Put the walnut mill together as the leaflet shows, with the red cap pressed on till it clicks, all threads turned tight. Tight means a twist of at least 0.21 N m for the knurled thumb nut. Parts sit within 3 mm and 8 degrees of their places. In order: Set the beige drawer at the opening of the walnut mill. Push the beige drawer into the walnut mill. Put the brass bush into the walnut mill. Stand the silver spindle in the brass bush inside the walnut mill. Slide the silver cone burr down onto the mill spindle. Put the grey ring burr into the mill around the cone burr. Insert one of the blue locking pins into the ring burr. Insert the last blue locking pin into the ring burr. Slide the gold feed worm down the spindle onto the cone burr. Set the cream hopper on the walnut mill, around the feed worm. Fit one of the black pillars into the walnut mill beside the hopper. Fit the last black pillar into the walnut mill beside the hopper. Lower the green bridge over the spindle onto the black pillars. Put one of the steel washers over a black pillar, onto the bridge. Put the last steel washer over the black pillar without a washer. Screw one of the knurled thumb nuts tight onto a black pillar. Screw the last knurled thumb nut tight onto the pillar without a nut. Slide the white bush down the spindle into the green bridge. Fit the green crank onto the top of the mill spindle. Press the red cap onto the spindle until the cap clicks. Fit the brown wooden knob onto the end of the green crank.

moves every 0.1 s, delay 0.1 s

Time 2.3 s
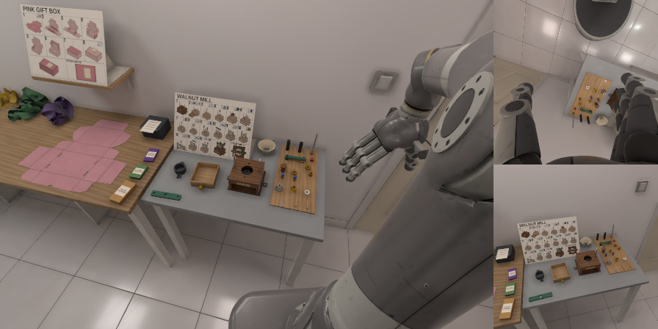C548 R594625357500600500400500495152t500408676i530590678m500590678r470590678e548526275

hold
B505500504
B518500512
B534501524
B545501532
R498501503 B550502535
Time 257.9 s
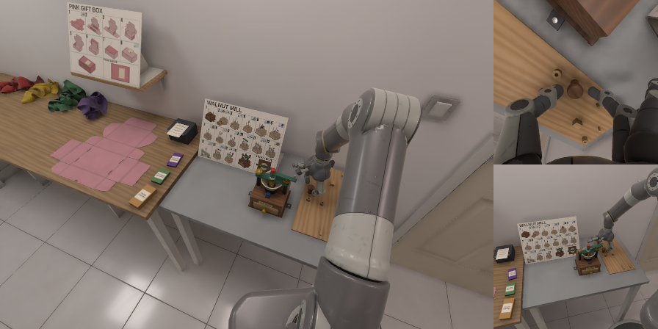C548 R573712405499600504474496597045t500465676i530624657m500533678r470625657e564570337

hold
hold
Rt500508500m500491500
Rt500512500m500488500
Rt500512500m500488500
Rt500503499m500496499
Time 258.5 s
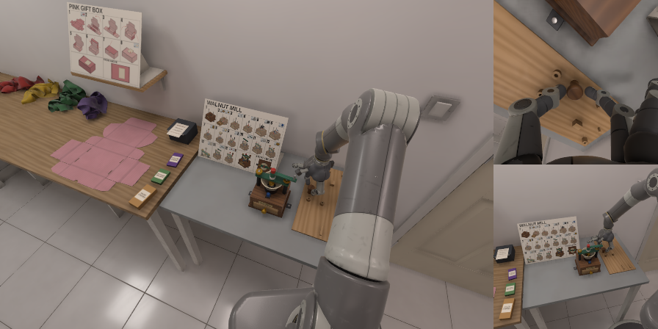C548 R573713405499600504474496597029t500472676i530624657m500525678r470625657e564570337

Rt500505498i500496503m500491497r500497503
Rt500509497i500493506m500484494r500493506
R500493500t500511496i500493506m500483493r500493506
R499482501t500512496i500492506m500483494r500492506
R495470500i500492506r500492506
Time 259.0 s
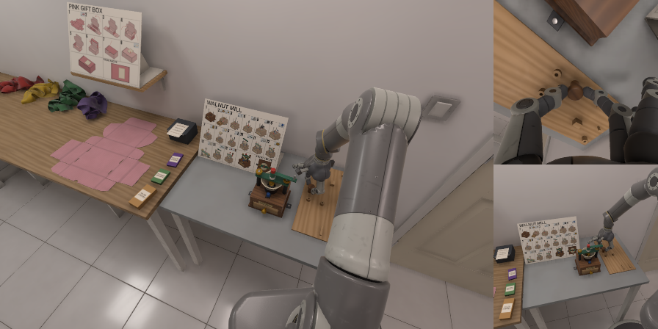C548 R573710405499600504474496597024t500474675i530618663m500522677r470618662e563569336

R488461496i500492506r500492506
R483456493i500492505r500492505
R480454492i500492505r500492505
R480453491i500493504r500494504
R479453490i500493504r500493504
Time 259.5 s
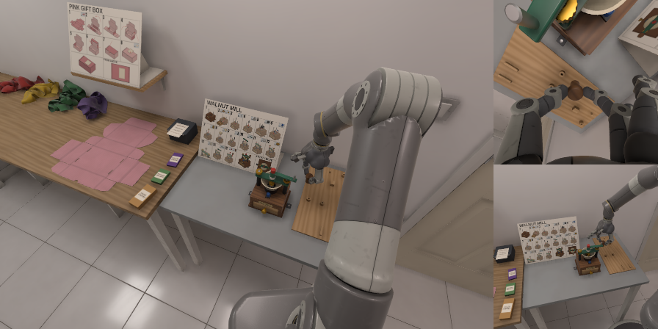C548 R565688402499600504474496597024t500474675i530606671m500522677r470606671e558555327

R479453490
R479454491499500500500i500495502r500497501
R479454491r500497501
R479454490i500497501r500497501
R481464487i500496502r500496502
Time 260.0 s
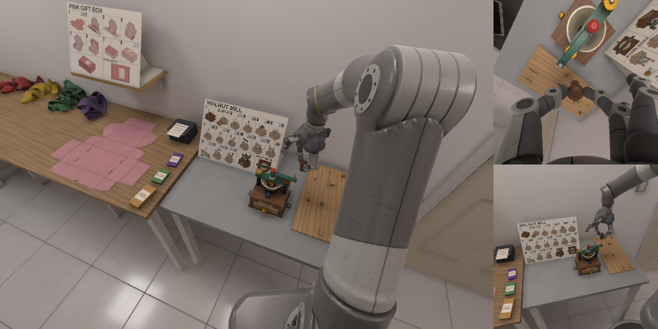C548 R553662397499600504474496597024t500474675i530598675m500522677r470599674e549541312

R483483482r500496502
R487498481
R492505486
R497508492
R499510497
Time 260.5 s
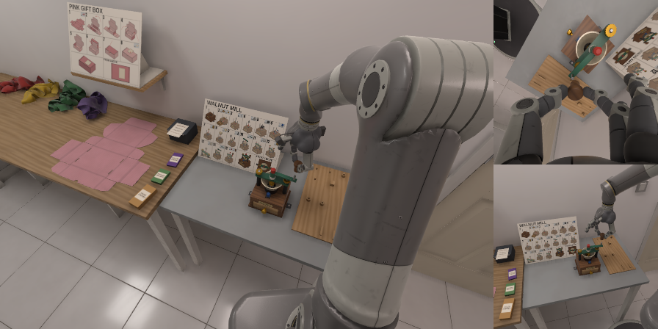C548 R546656389499600504474496597024t500475675i530594677m500522677r470595676e545535302

R500507500
hold
hold
R500500500
hold
R499501499
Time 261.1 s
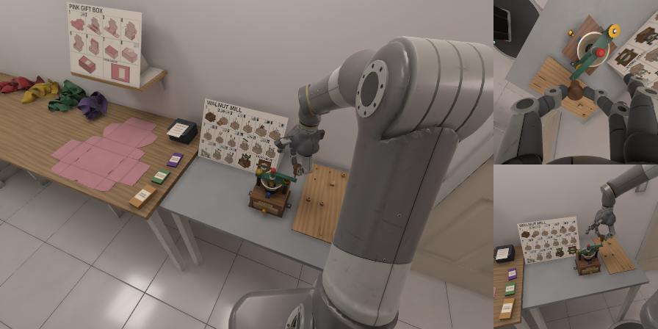C548 R546659388499600504474496597024t500475675i530594677m500522677r470595676e545535303

R499504498
R498507498499500501500
R499509498
R500510500
R501511500
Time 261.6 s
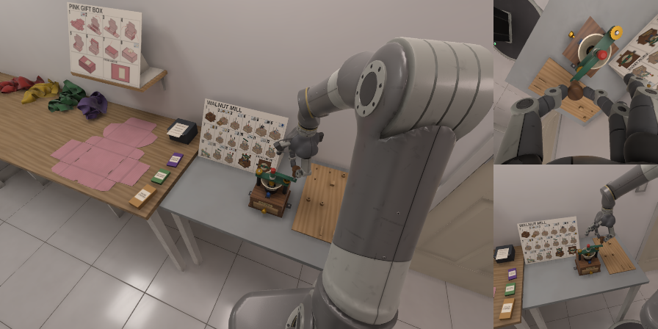C548 R545661387498600503475497597024t500475675i530594677m500522677r470595676e545536304

R500511501
R499509502
R499505502
R499502501
hold
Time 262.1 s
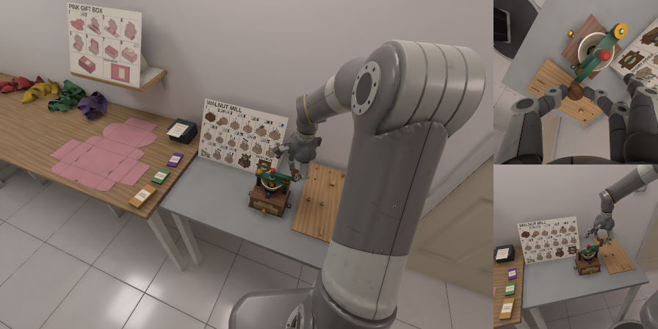C548 R545666388498600502474497597024t500474675i530594677m500522677r470595676e546538308

hold
R500501500t500509497m500488496
Rt500503499m500496499
Rt500499500m500501500
R499499500t500498500m500502500
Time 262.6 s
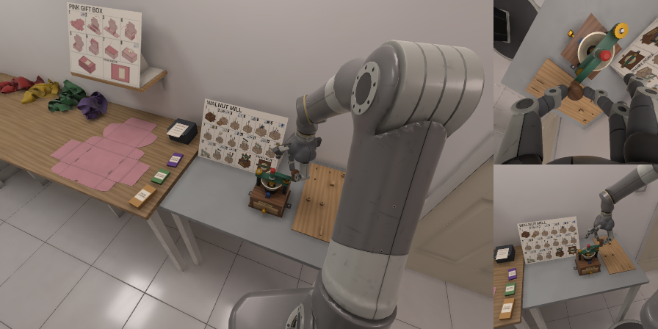C548 R545667388498600503474497597025t500474675i530594677m500523678r470595676e546538308

R499494500t500497500m500503500
R500488500t500496500m500504500
R500480497t500489500i500515492m500511500r500514492
R500474493i500520488m500510500r500522487
R499470485i500521487m500508500r500523485
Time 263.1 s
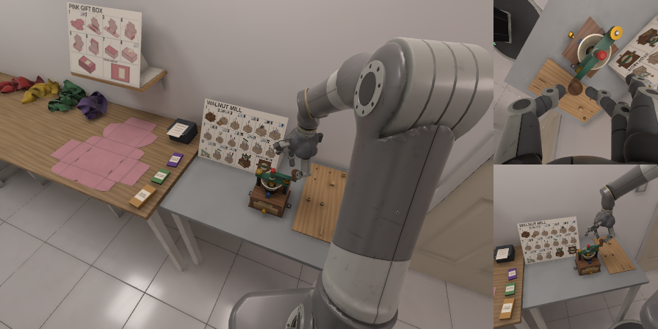C548 R545660387498600503475497597040t500467676i530601673m500531678r470601673e545536304

R499469478i500516489r500516489
R498474474i500511492r500509492
R498481474i500507494r500505495
R499487479r500502498
R499491486i500503498r500503497
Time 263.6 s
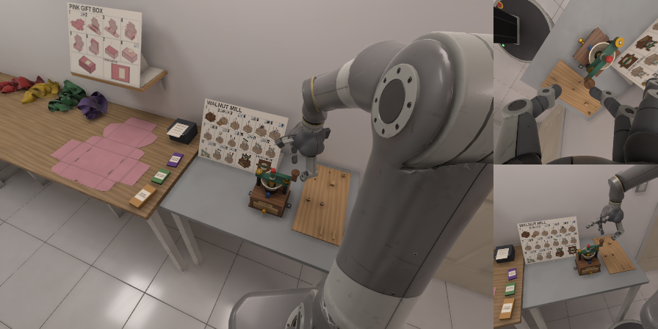C548 R544646375498600503474496597051t500462676i530622659m500536678r470620661e542529288

R500496493r500503497
Rr500505496
R500500501
Rr500505496
Rr500504496
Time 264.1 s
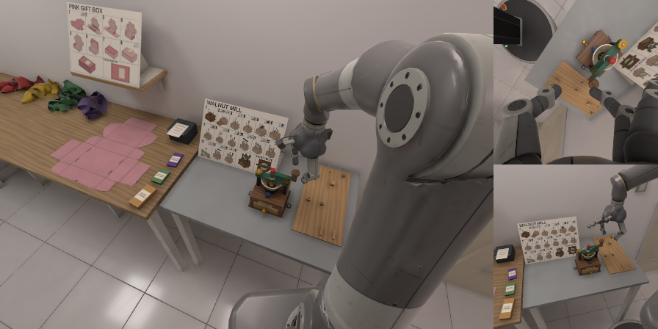C548 R544645372498600503474497597051t500461676i530624658m500536678r470622660e541528284

Rr500502498
hold
hold
hold
hold
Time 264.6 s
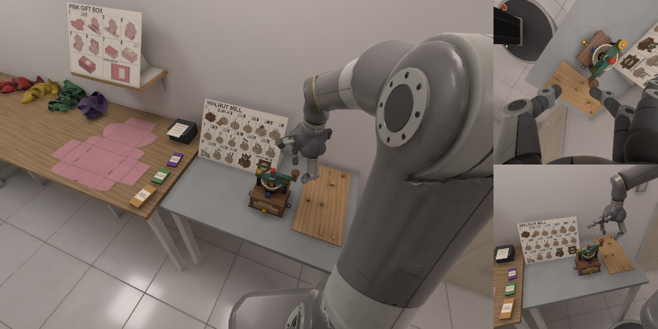C548 R544645372498600503474497597051t500461676i530623658m500536678r470624657e541528284

hold
hold
hold
hold
hold
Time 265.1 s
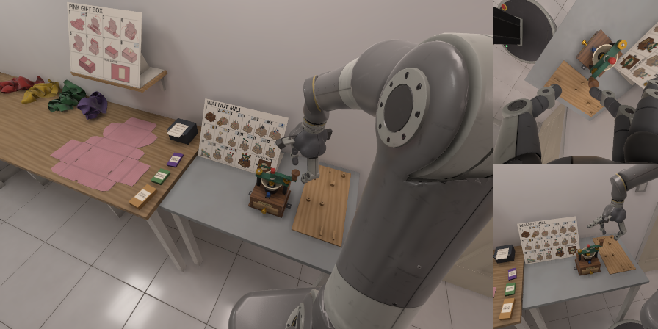C548 R544645372498600503474497597051t500461676i530623658m500536678r470624657e541528284

done
